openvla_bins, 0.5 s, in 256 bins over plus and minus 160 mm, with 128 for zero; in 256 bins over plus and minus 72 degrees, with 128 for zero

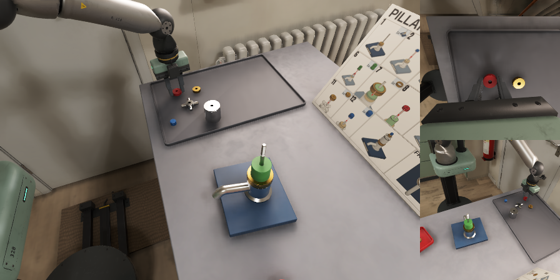R -116 -173 816, 9 64 76, 92 -35 18, 30. Base. Camera 530, -9 -64 -76

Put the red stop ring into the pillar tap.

141 111 58 128 128 128 0 128 128 128
